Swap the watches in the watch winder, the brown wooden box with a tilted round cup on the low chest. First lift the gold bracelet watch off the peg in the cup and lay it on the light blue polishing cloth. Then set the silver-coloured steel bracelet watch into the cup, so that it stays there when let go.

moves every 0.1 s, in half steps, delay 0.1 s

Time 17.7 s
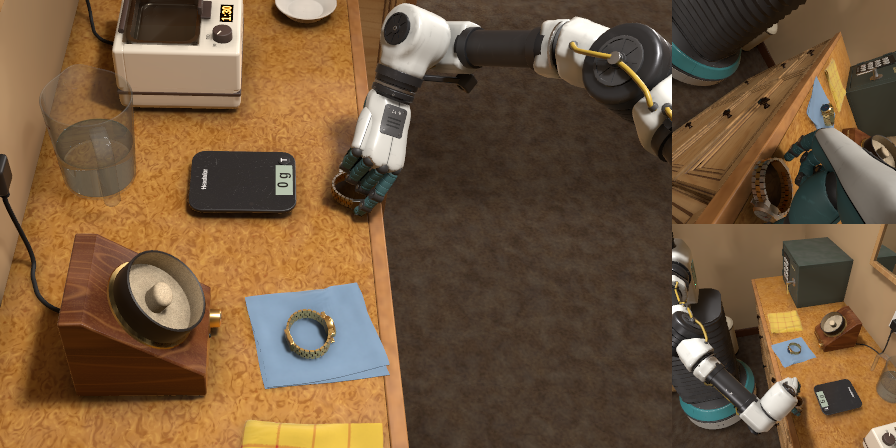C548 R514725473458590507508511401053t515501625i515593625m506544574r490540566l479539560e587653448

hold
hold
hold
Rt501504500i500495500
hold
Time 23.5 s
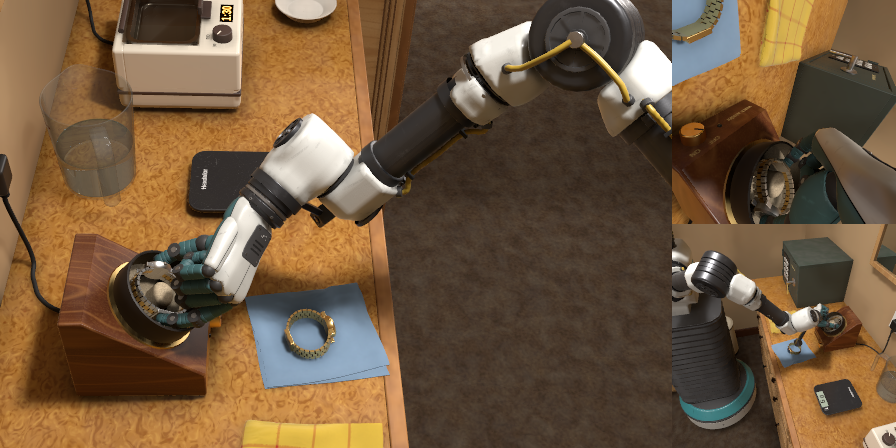C548 R458702403411545497514521403039t516509624i515580625m506545563r490542556l478542551e561625424

Rt500510500i500491500
Rt500501500i501500500
Rt500498500i500502500
R502498498t500497500i500504500
hold
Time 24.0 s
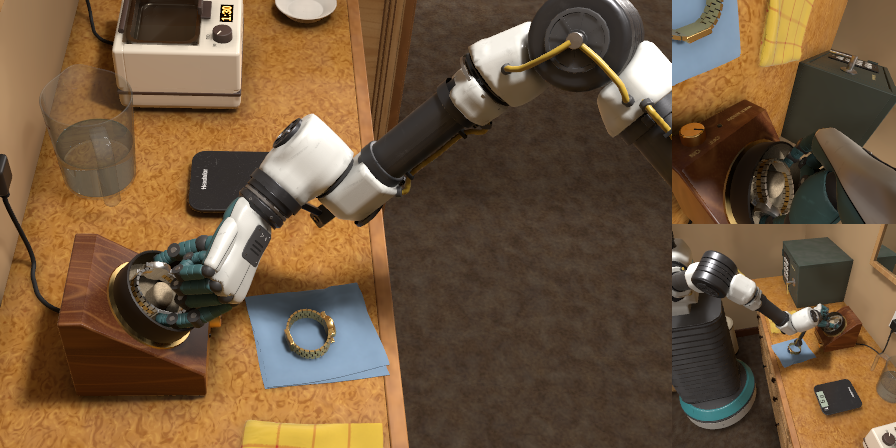C548 R458702403411545497514521403040t516508624i515581626m506545563r490542556l478542551e561625424

hold
Rt500496500i501503499
Rt500495500i501504499
hold
Rt500494499i501506499
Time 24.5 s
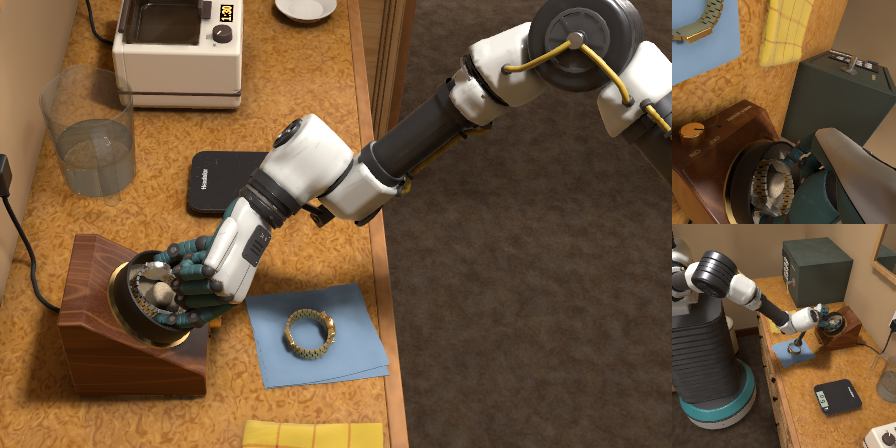C548 R458702403411545497514521403040t516508625i515581625m506545563r490542556l478542551e561625424

R504494497t500493499
R508492497i501507499
R512486498t500491500
R518480497i500508500
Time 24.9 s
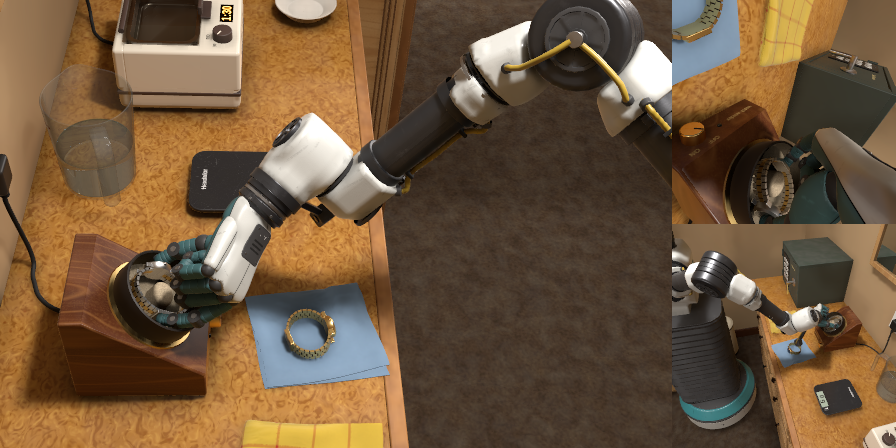C548 R458701403411545497514521403040t516509624i516581625m506545563r490542556l478542551e561625425

R528470497t499490499
R541462501t498491499i499506500
R547458501t499500500m500500501r500500501l500500501
R551456501t500506500i500498500m500499505r500500503l500499503
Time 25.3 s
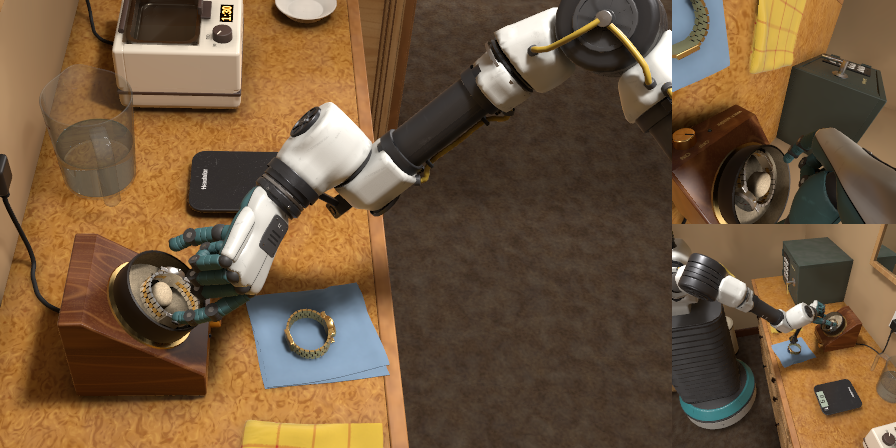C548 R464696403410544497514522403054t515499624i516589625m506545563r490542556l478542551e568624430

R551454501t500508500i500497500m500500506r500499504l501497504
R553456500i500497500m500500506r500498507l500499504
R553456498m500500505r500499505l500499502
R549460499m500499505r500500504l500500502
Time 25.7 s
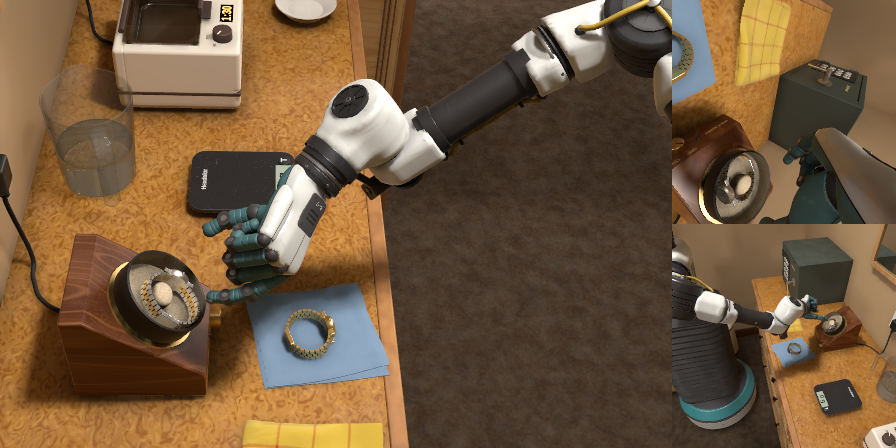C548 R473688404410544497514522403044t515506624i515587625m506545570r490540562l478540555e583630441

R540466499r500500502
R531478500r500500502l501500502
hold
R506494499l500500502
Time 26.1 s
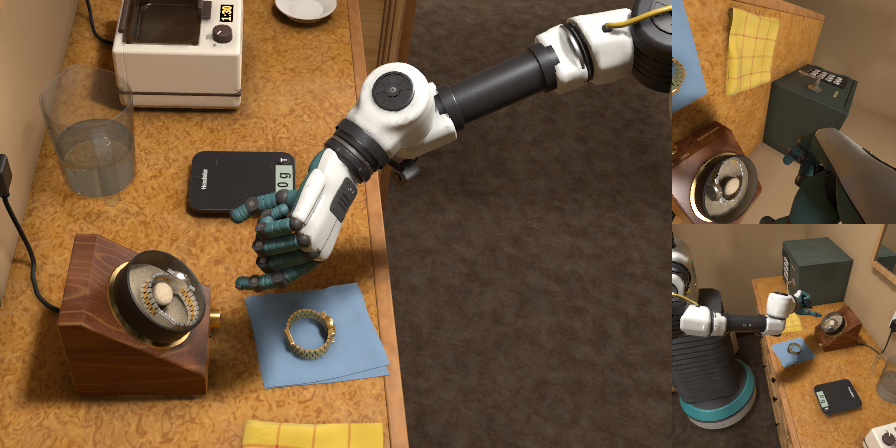C548 R480683404410544497514521403043t515507624i515587625m506544574r490540565l478539557e593638447

Rl500500502
hold
hold
hold
